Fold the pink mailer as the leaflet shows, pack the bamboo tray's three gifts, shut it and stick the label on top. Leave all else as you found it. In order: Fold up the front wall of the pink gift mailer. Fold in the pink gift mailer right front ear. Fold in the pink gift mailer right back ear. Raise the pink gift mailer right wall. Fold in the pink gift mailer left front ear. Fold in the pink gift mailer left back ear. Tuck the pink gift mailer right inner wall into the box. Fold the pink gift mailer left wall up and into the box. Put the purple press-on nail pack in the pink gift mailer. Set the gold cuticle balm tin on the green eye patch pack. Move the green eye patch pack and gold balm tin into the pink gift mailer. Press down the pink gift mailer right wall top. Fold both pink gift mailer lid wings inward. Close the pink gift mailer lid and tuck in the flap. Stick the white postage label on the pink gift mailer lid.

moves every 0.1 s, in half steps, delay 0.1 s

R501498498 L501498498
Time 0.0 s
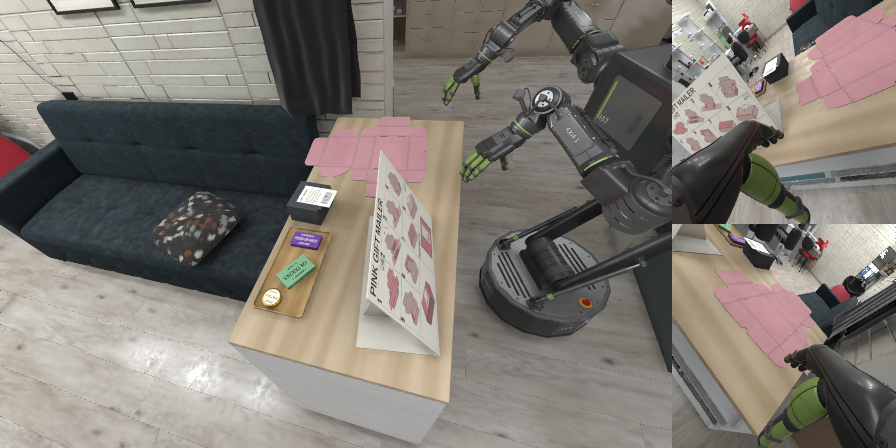C549 R594655526501600500400501492096t515488623i521606624m504606625r487607622l472604602e677601578 L583652424500600501600500508096t515512623i521394624m504394625r487393622l472396602e630623354

Lt507496501i500497499m500499500
Lt537474501i501491496m500491499r500496499
Lt558443487i503475486m500478495r498487495l497496497
Lt550418467i505470479m500461483r496472485l494491493
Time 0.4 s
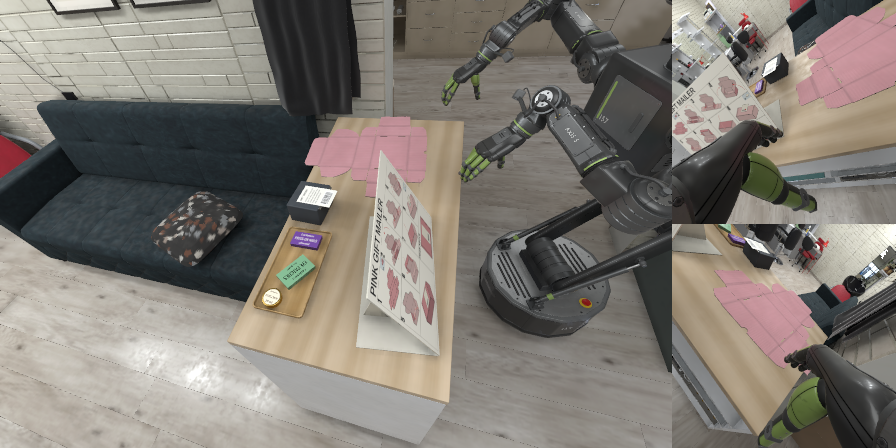C549 R594655526501600500400501492096t515488623i521606624m504606625r487607622l472604602e677601578 L583652424500600501600500508095t539499625i522389622m504388625r487391621l472395602e630623354

Lt510412453i505473478m500465479r496469480l490484486
Lt485439464i503484485r497479484l491484485
Lm500491491r498489489l494489489
Lt488490496l497495494
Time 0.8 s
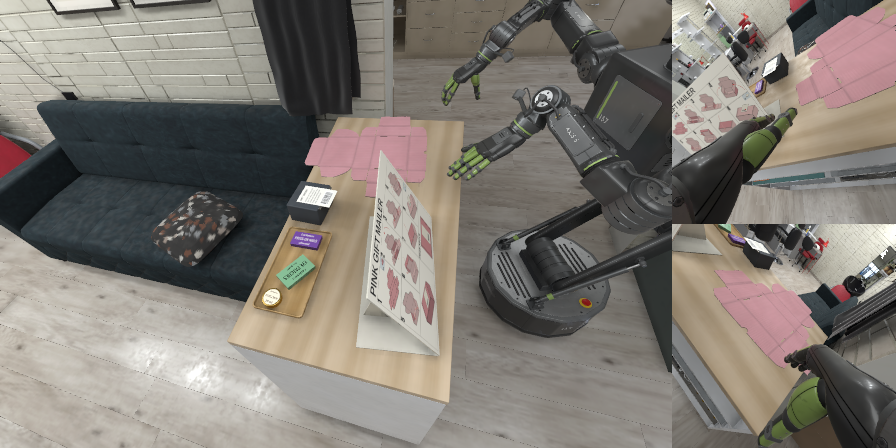C549 R594655526501600500400501492096t515488623i521606624m504606625r487607622l472604602e677601578 L583652424500600501600500508034t566403578i526360601m504349604r483358601l462381590e630623354

Lt492496499l498497496
Rt507504501i500503499m500501500 Li500499498l499497496
Rt537527501i501509496m500509499r500504499 Lt497498498l499498497
Rt558557487i503525486m500522495r499513495l497504497 Lt495497499l500498497
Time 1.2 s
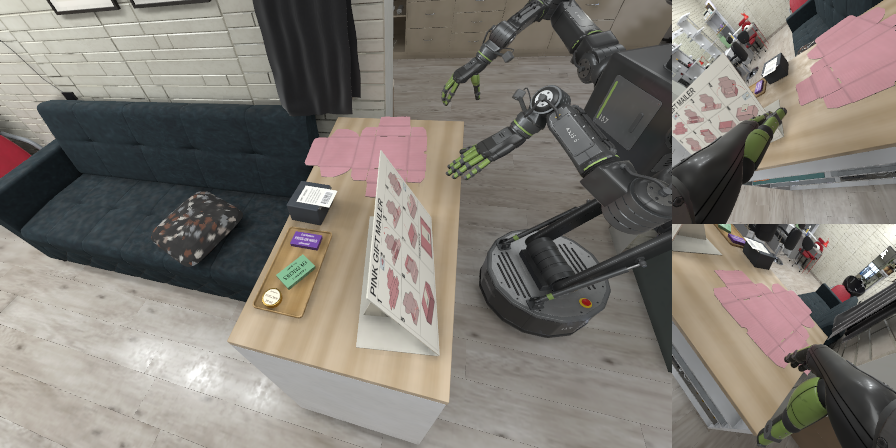C549 R594655526501600500400501492096t527495625i521609623m504609625r487608621l472604602e677601578 L583652424500600501600500508030t557397575i527358599m504347602r482355597l460378586e630623354

Rt550582467i505530479m500539482r497528485l494509493 Lt498498499i500500499l500499499
Rt510587453i505528478m500535479r496531480l490516486 Lt498499500i500500499l500498498
Rt485561464i503516485r496521484l491516485 Lt499499500l499498497
Rm501509492r498511489l494511489 Lt499500500i500499499
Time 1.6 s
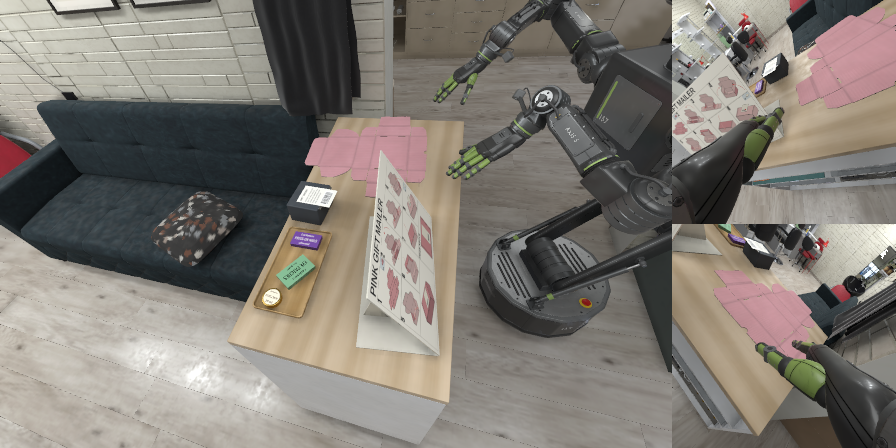C549 R594655526501600500400501492045t575583587i526638603m504648607r484638605l465614595e677601578 L583652424500600501600500508027t554396575i526361602m504347602r482355597l460377586e630623354

Ri500503496l497505494 Lt501500500i500496495l500499498
Rt492505499l498503496 Lt497499500l500498498
Rl499503496 Lt498499500
R503496500i500500499l499503497 Lt501500500
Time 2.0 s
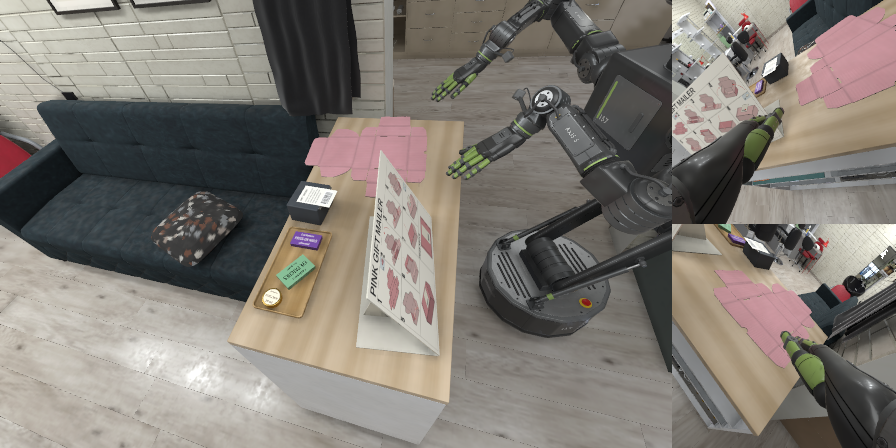C549 R594655526501600500400501492029t557603576i526641600m505653602r483645597l460622587e677601578 L583652424500600501600500508027t553395575i526360601m504347602r482355597l460377585e630623354

R503498505499502502500t500500499 Li501497496l500499498
R502500510t500501499i500501499l500502498e509510505
R501500514497502500500i501504495l500500499e510508504 Lt502501500
R498500517494504500500l500499501e513512506 Lt501500500l499499499
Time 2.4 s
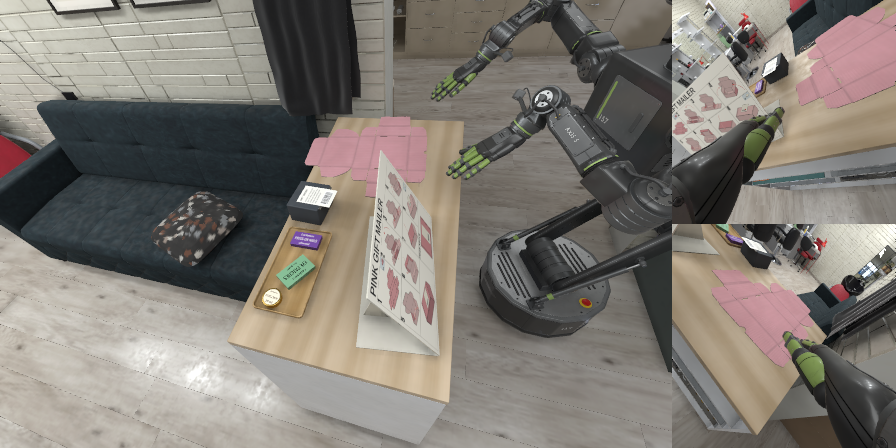C549 R594655528500600498400500493028t556604575i526640601m505653602r483645597l460624585e678603579 L583652424500600501600500508028t555396575i527360601m504347602r482355597l461378587e630623354

R500504518494504500500e512522508
R499506520494504500500e511528509 Ll499498498
R497510519493502502500i500503496l500499500e513528509 Ll500498498
R497510516492502501500e511534509
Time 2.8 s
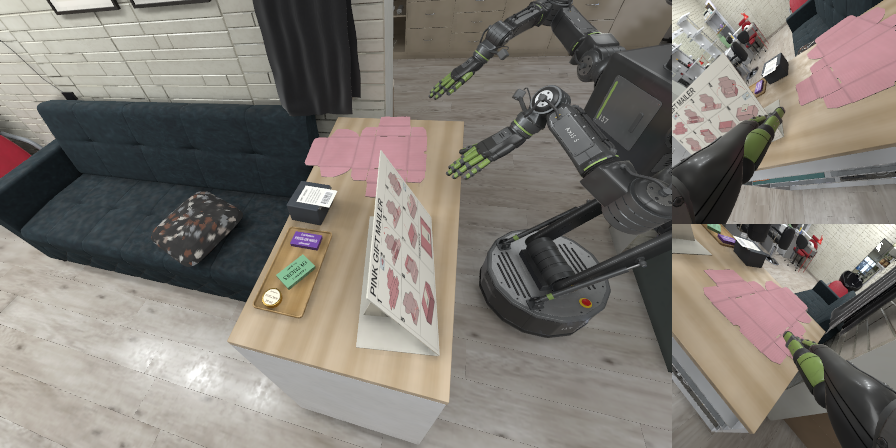C549 R593657532500600494400500496028t555604575i527641601m505653602r483645597l460621588e680608580 L583652424500600501600500508028t556396574i527360601m504347602r482355597l460377585e630623354

R497514513492500501500l500502497e506538508 Li500497496
R493516508490498502500e505538507
R490518502490496502500l499504495e496542505 Ll500501501
R488520495490494499500e489546504
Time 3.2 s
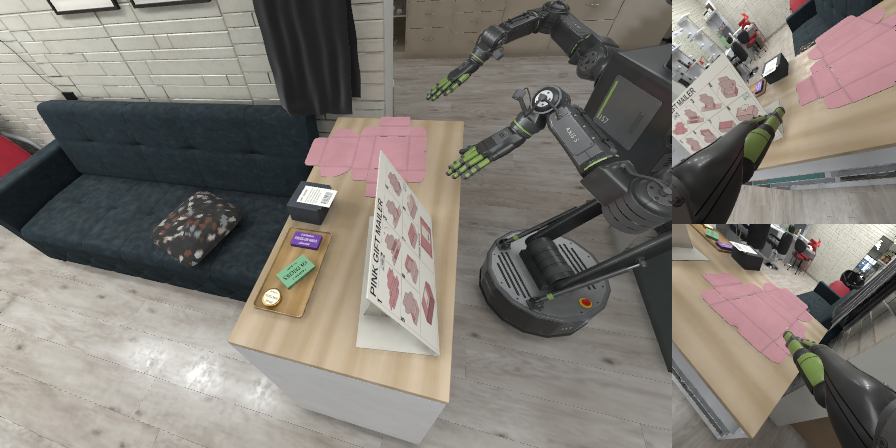C549 R591660534499599486400498495028t555604575i526641600m505653602r483645597l461620589e682615582 L583652424500600501600500508028t556396574i526360601m504347602r482355597l460376584e630623354

R485520487490492499500e483544501 Ll500501501
R483522480492490501500e482544500
R481520470493488502500
R479516463495486503500e467546495
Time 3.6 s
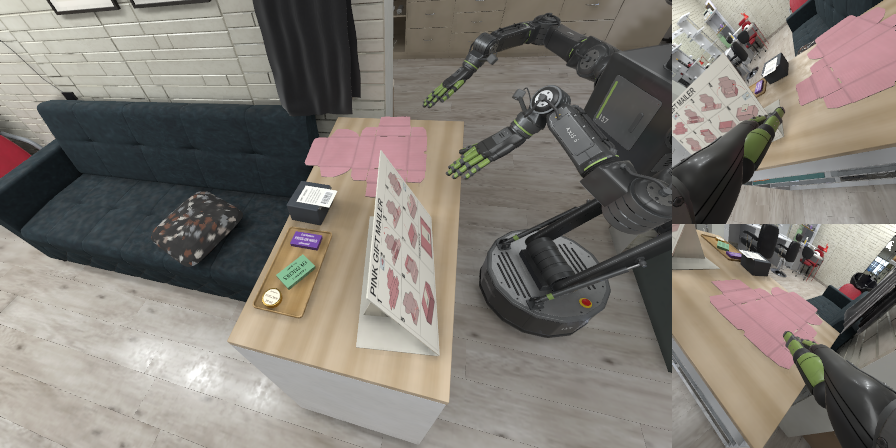C549 R587666530501598478401498487028t555604575i526641600m505653602r483645597l460620589e677629582 L583652424500600501600500508028t556396574i526360601m504347602r482355597l460377585e630623354

R476514461497484503500
R476508458497482503500e457518489
R477510453500482503500e461490493
R475502452503480505500e458486490
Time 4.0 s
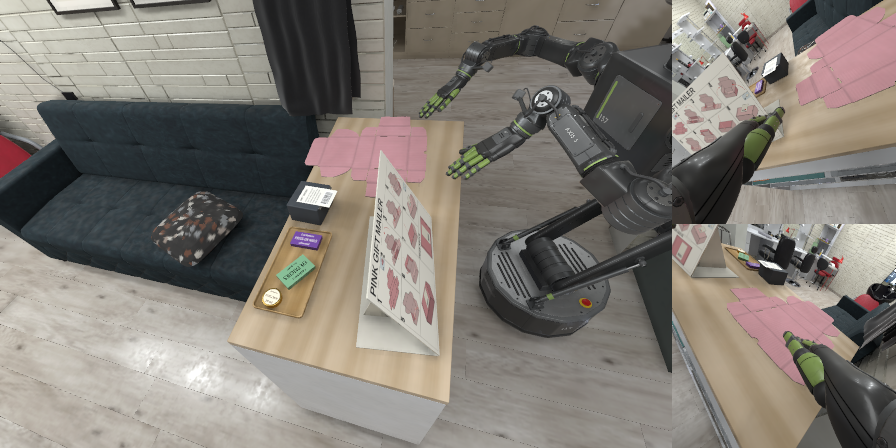C549 R582669522502597477403496476028t555604575i526641600m505653602r483645597l460620589e670634580 L583653424500600501600500508028t556396574i526360601m504347602r482355597l460377585e630623354

R478502452505480504500e454492486
R480500456507480504500e455492485
R480496462509482505500e458486485
R482494463510484506500e461484484
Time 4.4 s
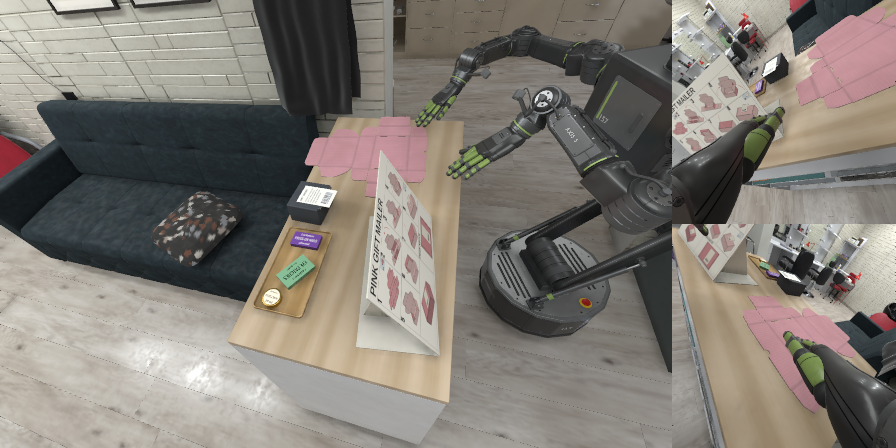C549 R577670512502598481408495461028t555604575i526641600m505653602r483645597l460620589e660632577 L583652424500600501600500508028t556396574i526360601m504347602r482355597l460377585e630623354

R483494467510484506500e463484484 L504498498
R485492474512486505500e468482485
R487490478512488505500e472480486
R489490482510490504500e476480488 Le501498498
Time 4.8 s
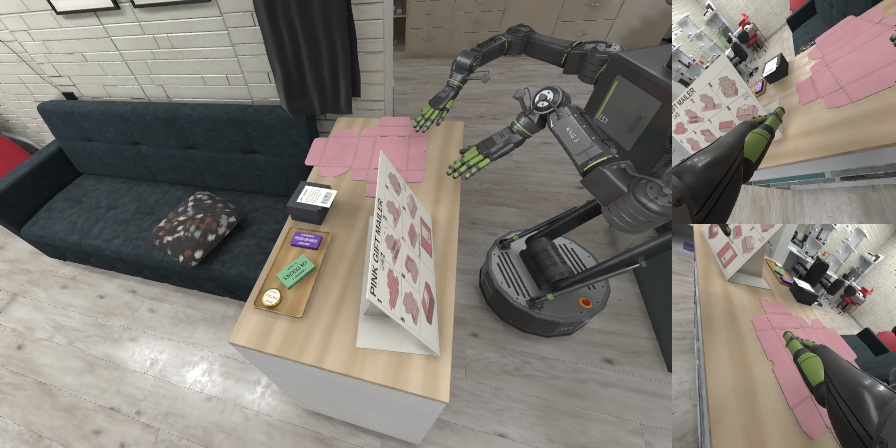C549 R573669507500599490414495450028t555604575i526641600m505653602r483645597l460620589e652628573 L583652424500600501600500508028t556396574i526360601m504347602r482355597l460377585e630623354

R491492487509492505500e482480487
R492492491507492504500e488482492
R495492493506494502500e490490494
R498494496506496502500e490494494
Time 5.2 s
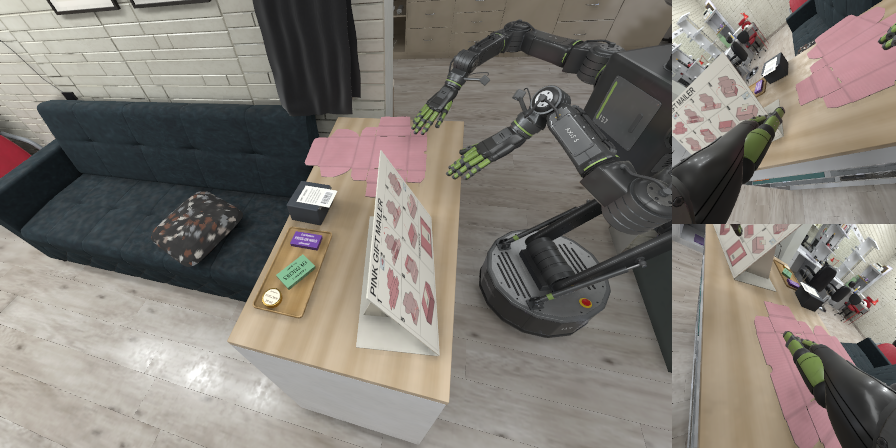C549 R570668505498600496417496444028t555604575i526641600m505653602r483645597l460620589e648623571 L583653424500600501600500508028t556396574i526360601m504347602r482355597l460377585e630623354

R500496497
hold
hold
hold
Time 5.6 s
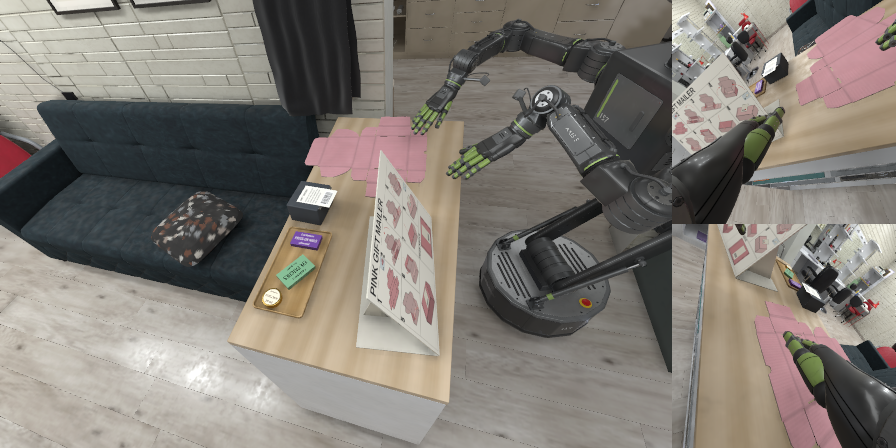C549 R570667504497600498418497443028t555604575i526641600m505653602r483645597l460620589e647623570 L583652424500600501600500508028t556396574i526360601m504347602r482355597l460377585e630623354

hold
hold
R503496497
R505494497
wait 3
B501497499
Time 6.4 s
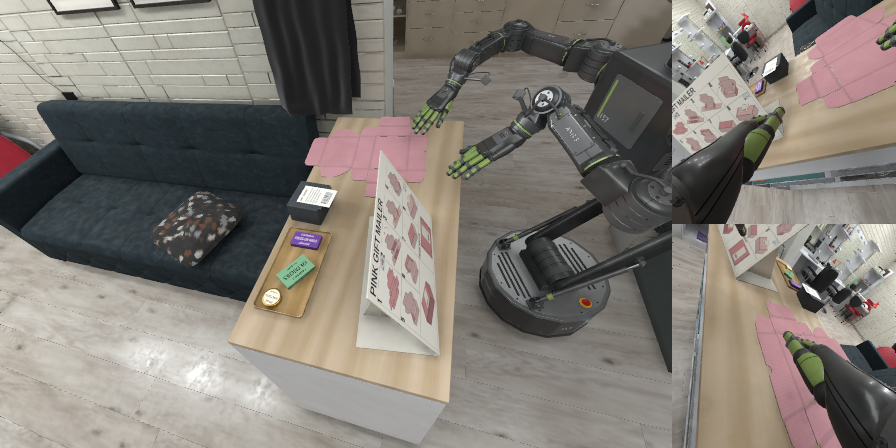C549 R570667504497600498418497443028t555604575i526641600m505653602r483645597l460620589e647622571 L583652424500600501600500508028t556396574i526360601m504347602r482355597l460377585e630623354

B502488497
B504475493
B505464490
B507455487
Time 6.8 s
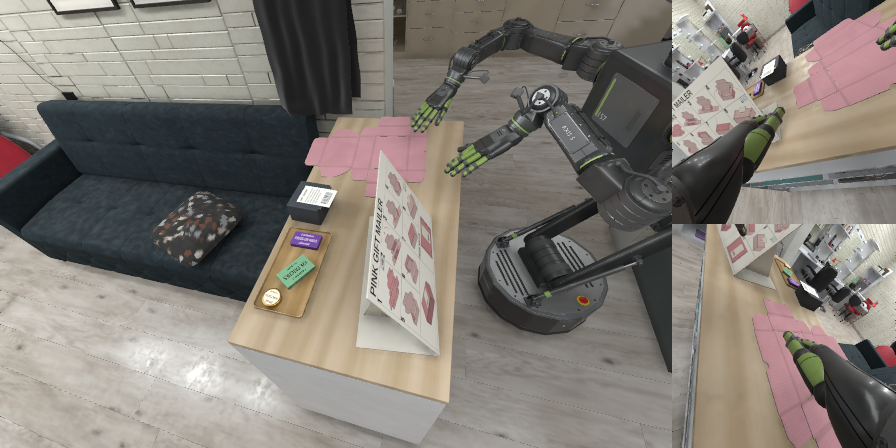C549 R570666509497600499417497444028t555604575i526641600m505653602r483645597l460620589e647622576 L582652428500600501600500507028t556396574i526360601m504347602r482355597l460377585e628623360

B507449486
B508446485
B508446485
B507450486
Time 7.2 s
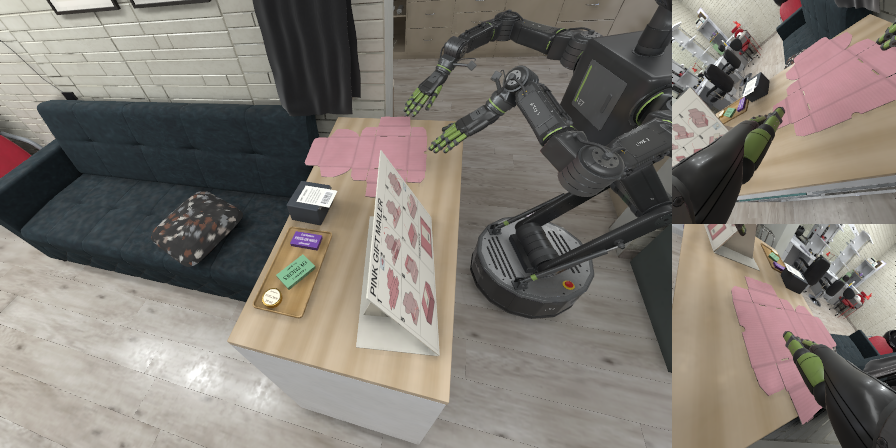C549 R567667538497600498415497448028t555604575i526641600m505653602r483645597l460620589e648622600 L576653457500600500600500503028t556396574i526360601m504347602r482355597l460377585e619623385

B506456488
B505464490
R502496491 B504474493
B502486496
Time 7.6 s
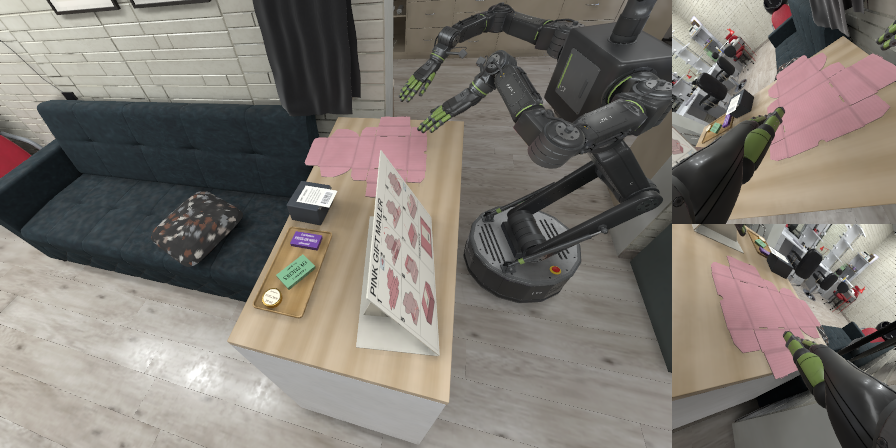C549 R567667563497600498413496451028t555604575i526641600m505653602r483645597l460620589e649622621 L572652482500600500600500499028t556396574i526360601m504347602r482355597l460377585e613623407

hold
hold
hold
hold
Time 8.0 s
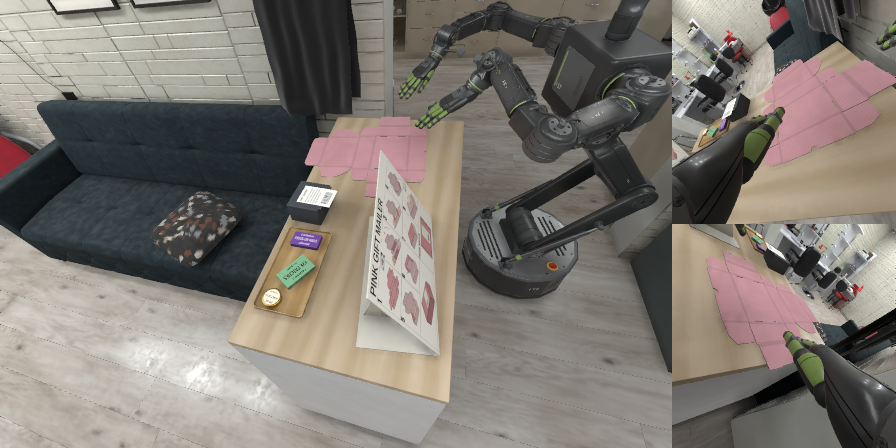C549 R567667566497600498413497451028t555604575i526641600m505653602r483645597l460620589e649622625 L572652485500600501600500499028t556396574i526360601m504347602r482355597l460377585e612623411

hold
hold
hold
hold
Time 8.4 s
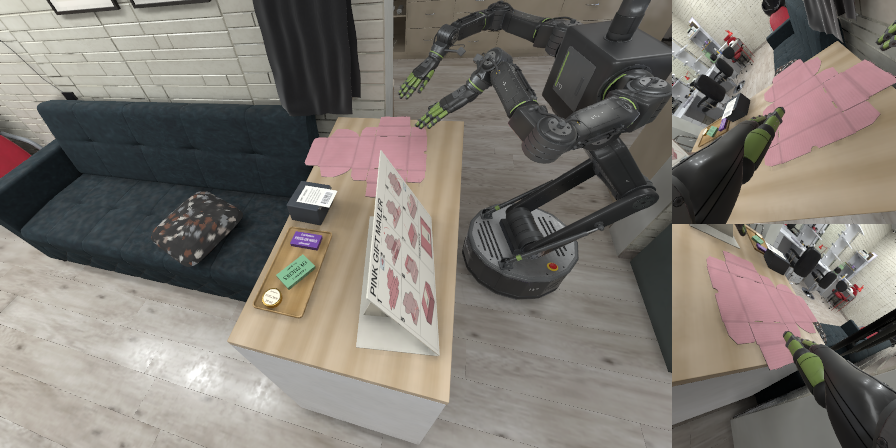C549 R566667567497600498413497451028t555604575i526641600m505653602r483645597l460620589e650622625 L572652486500600500600500499028t556396574i526360601m504347602r482355597l460377585e612623412

hold
R483522480 L479528497502516501500
R465546464 L454558498502532501500
R456558456 L443572493500536503500
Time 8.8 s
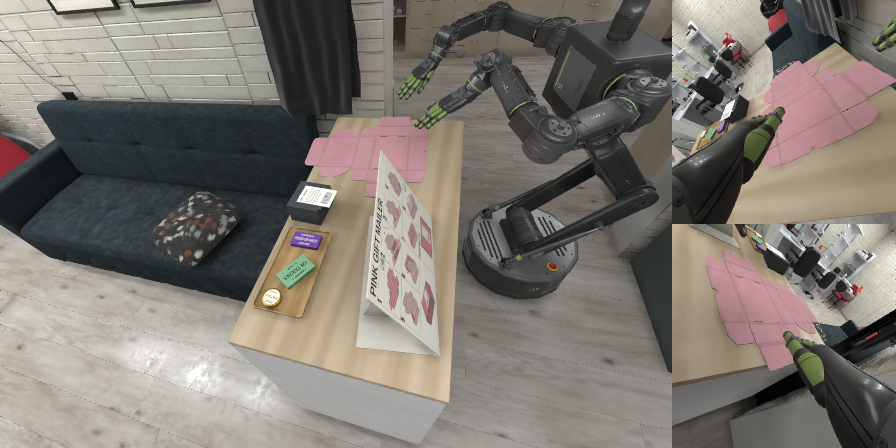C549 R564671564497600498413497451028t555604575i526641600m505653602r483645597l460620589e645624623 L569657485500600501600500490028t556396574i526360601m504347602r482355597l460377585e613627409

R457554458 L443572493500536503500
R468552464 L446570495500536503500
R478550473 L447568497502536504500
R489546485 L450568497502534504500
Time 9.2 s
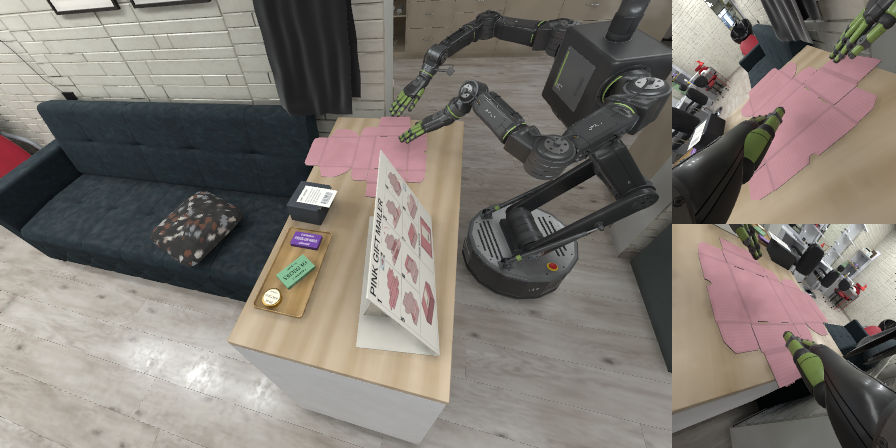C549 R556682557498600498413497451028t555604575i526641600m505653602r483645597l460620589e637628618 L557670484499600501594501467028t556396574i526360601m504347602r482355597l460377585e614634408

R498540496 L459566496500530503500e502530507
R501532498 L477560499502518501500e501524508
R502524501 L493550499e504520501
R504518501 L501540498
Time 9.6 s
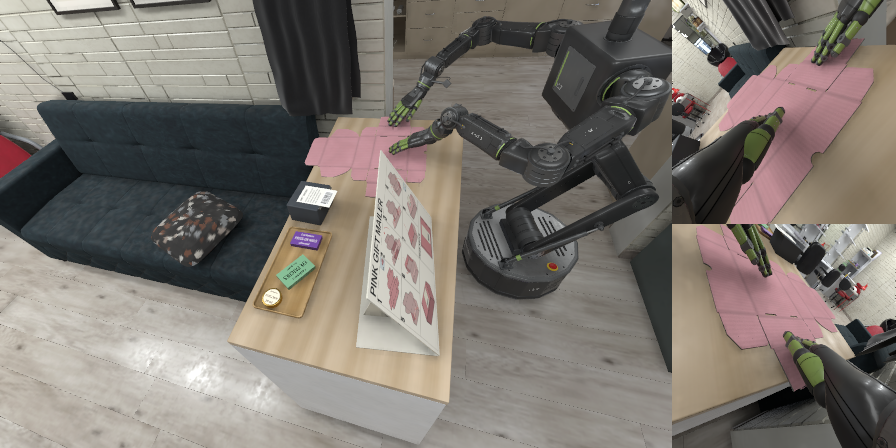C549 R554691555497600498413496451029t555604575i526641600m505655601r483645597l460620589e635631616 L548685484498600502586503448028t556396574i526360601m504347602r482355597l460377585e615640409

Ri500502497m499498502 L501530498
Rm499497503 L500518497m501501501
Ri501501497m500496504 L500514497i501498497m501502503
Ri501501497r500499501 Li500498497
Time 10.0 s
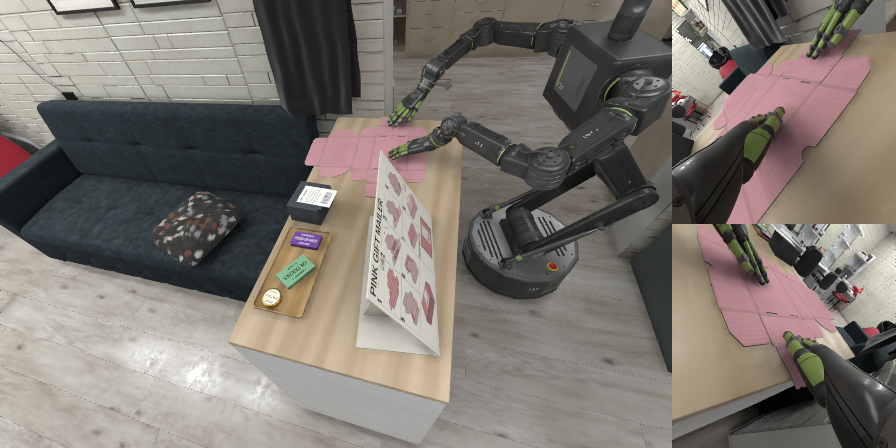C549 R554692555494600497413494451031t555604575i526643598m504656599r483645597l460620589e636632616 L548690484495600503585506448030t556396574i527358599m504344599r482355597l460377585e616643408

Ri501501497 Li500498497m500504504
R504508501i501501497 L506510500i500498496m500502503
R520506504i501501496r500499502 L526508501i500498496m500503503
R537506506e515488513 L547504501i500499496m500505505
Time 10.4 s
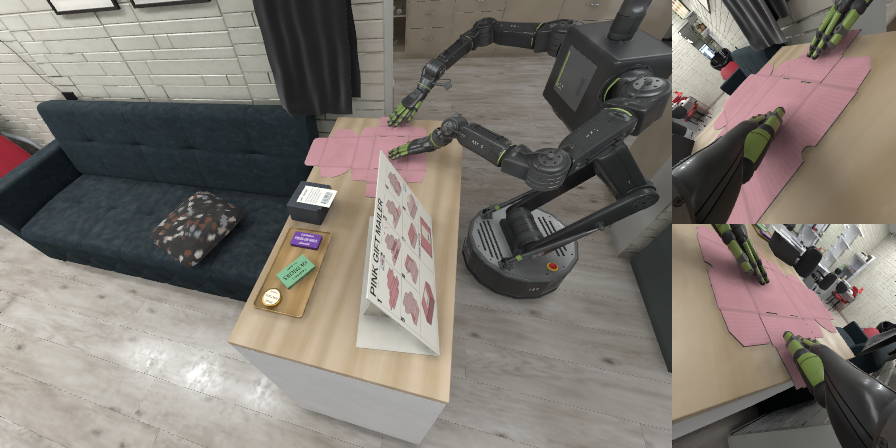C549 R554692555494600497413493451031t555604575i526644597m504656598r483645597l460620588e637632617 L548691484494600504586507449031t556396574i526357597m504343598r482355597l460377585e616644407

R546504508m500494507r499499502e522492517 L560502504i501500497m501505505
R547504509m500493509e521494516 L564504502i501500498m502505506r501501501
R546504508i500499502r499500500e519494514 L563506504i500501501m502506506
R544504507m500494508r500498502e522502514 L563506504i500500501m503504504
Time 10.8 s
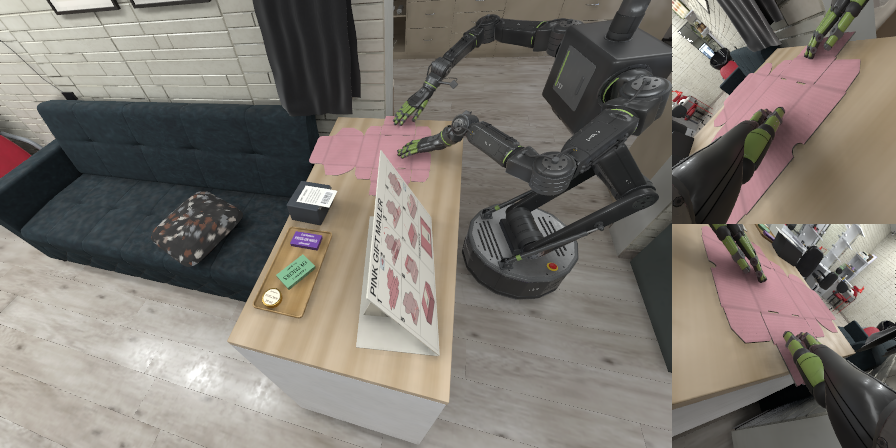C549 R562692556494600497413494451031t555604575i527644594m504657598r482646596l460620588e642631621 L559690485495600503586506449031t556396574i527356594m503345600r482355597l460377585e619645403

R542504507i500499503m500492509e521500513 L560506504i500501502m503506506
R542506507i499499503m500493509r500499501 L560508504i500500501m503505504
R544506507i500500501m500493508r500499501 L561508503m503506505
R543506505m500492509r500498502 L560506504m503504503
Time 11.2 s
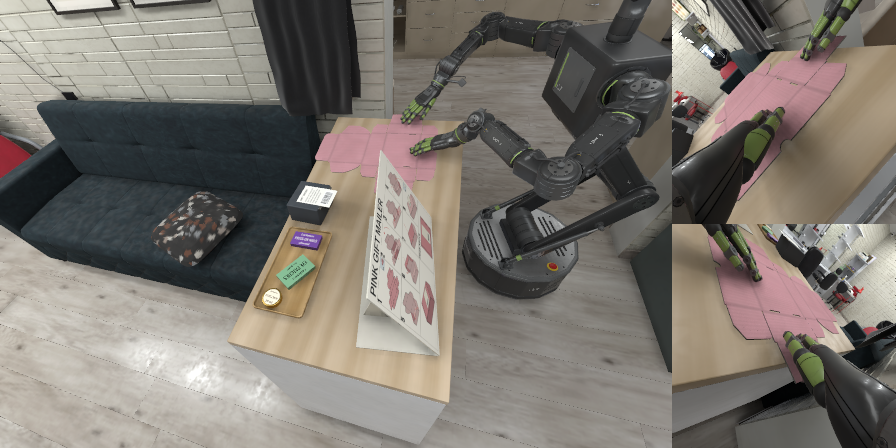C549 R571692558494600497413494451031t555604575i527644596m504657598r482646597l460621588e648631624 L571690487495600503586506449030t556396574i527357596m503345601r483355597l460377585e621646400

R529506504 L540506500497500495500m503504503
Rm501492509r501498502 Lm503502500
Rm501491510 L507508498m503502501
Rm501490510 Lm502501499
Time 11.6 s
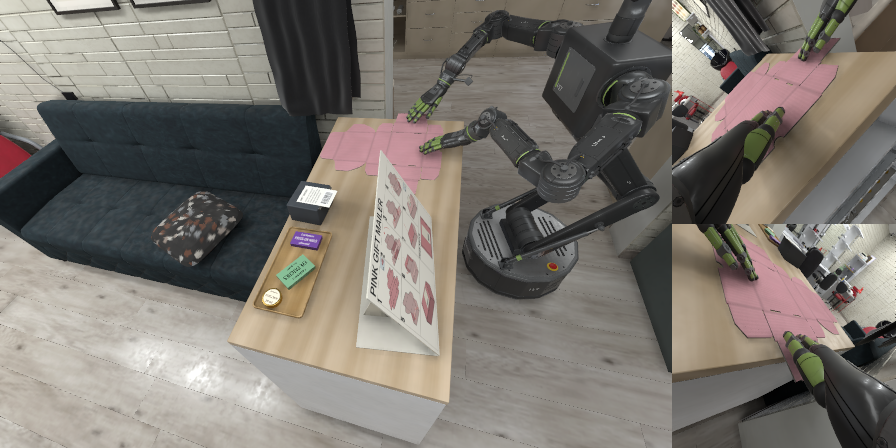C549 R575692558494600497413494451031t555604575i527644597m504656599r482645598l460621588e650631626 L577690487495600503586506449031t556396574i527357597m505345600r483355597l460377585e622647399

R506502500 L503500500m502502500
R503482500m501489511 L500478500m501504503
R496460502 L490456499m501504504r499501501
R470462501m501491508r500501499 L457456500m499499501
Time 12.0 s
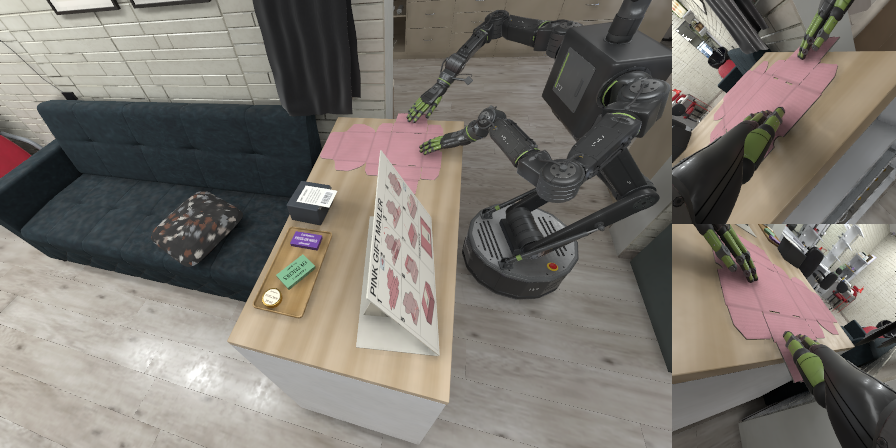C549 R574690558495600497413494451029t555604575i527644597m504652604r483643599l460621588e650630626 L577689487497600502586504449030t556396574i527356596m507346598r483355597l460377585e621646400

R449480498m500502498 L426474502m498498501
R462512499m500507494 L415490503m498500502
R487536500r500501499 L422500501r500499500
R503538500m500505495l500499501 L457520500
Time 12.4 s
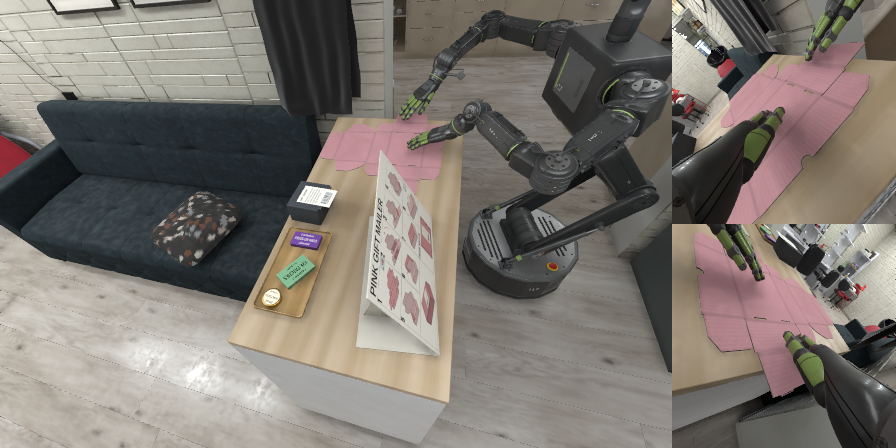C549 R567687558497600498413497451027t555604575i527644597m505648607r483644598l460621588e645629623 L563683488498600502586503449030t556396574i527357596m505345600r482356598l460377585e617642405

R506528500m499502498l500502497 L490538499e500514506
R504520498 L503542497
L500532497
Rm500495505 L500520497
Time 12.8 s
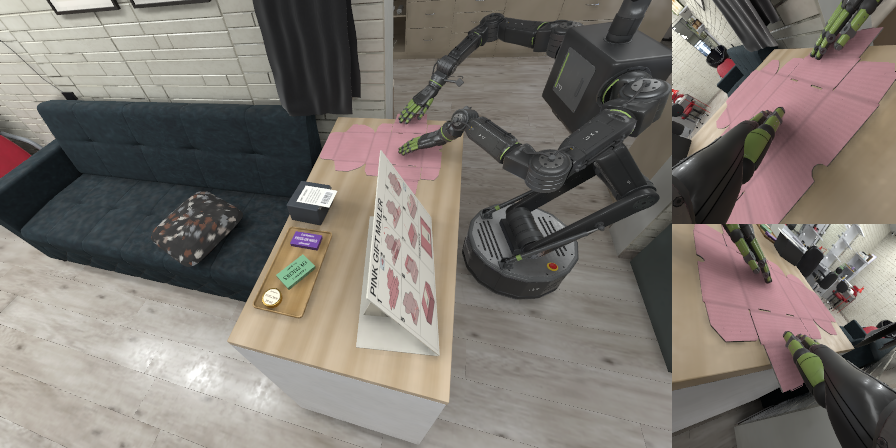C549 R566692558494600497413494452032t555604575i527644596m504657597r482646596l461620589e645632623 L558689488497600502586504449030t556396574i527357596m505346601r482355597l460377585e616645407

Rm500495506r500498502 Lr501503503
Rm500494506 L501512498m500504505
Ri500498502m500495505r500498502 Lm500505506r501502502
R504510498m500495506 L505510497r500500499
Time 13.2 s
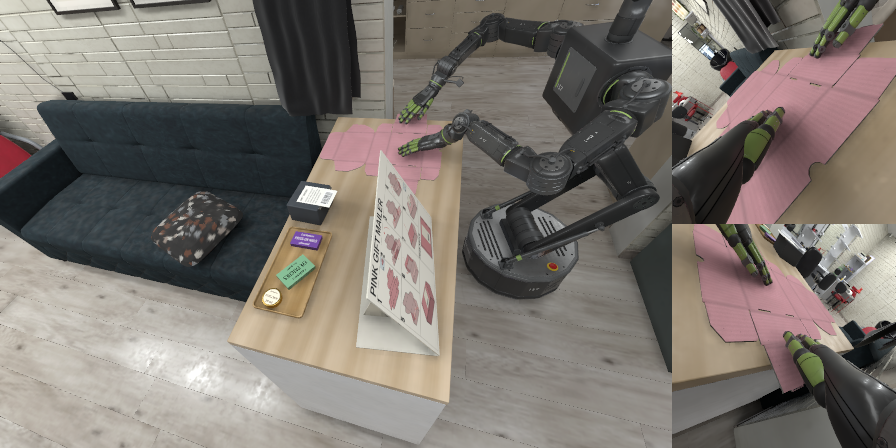C549 R566692558494600497413493452031t555604575i527644596m504656598r482646596l461621588e645632623 L557691488494600503586507449031t556396574i527356596m505344598r482355597l460377585e617646407

R507508501m501493508r500498502 L522508496i500501501m499506507
R511506502 L541506496r500501500
R514506502i500498502m501493509r501498503 L552506495m500507508
R514506499m501492509r501497503 L555506495i500501502m501508509r501500500
